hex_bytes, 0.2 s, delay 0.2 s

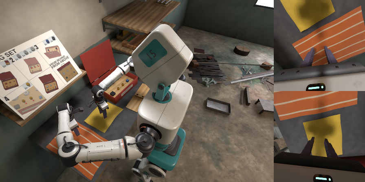R -226 961 637, 0 100 0, -65 0 76, 45. L -391 962 495, 0 100 -1, 65 0 -76, 45. Base. Camera 1039, 2 74 68, 100 -3 0

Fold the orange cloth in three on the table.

8097FE7FF800800800A597EF8047FA800800800A648188008F0
